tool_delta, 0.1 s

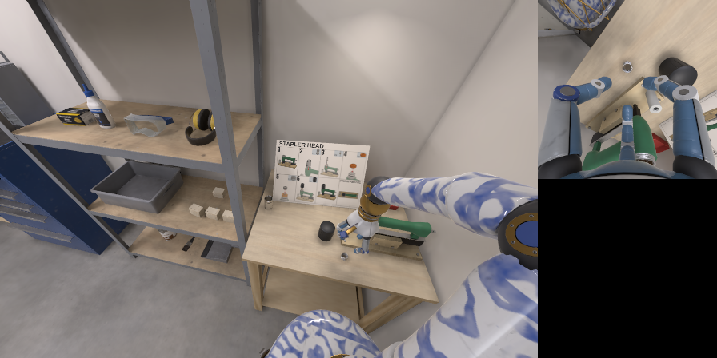R 294 608 354, 1 100 1, -4 -1 100, 51, tips 0 -34 147, 29 17 147, -29 17 147. Head 18 42. Camera 732, 0 67 74, 100 0 0

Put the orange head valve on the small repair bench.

R497503449501501489501t500500500i500500500m500500500
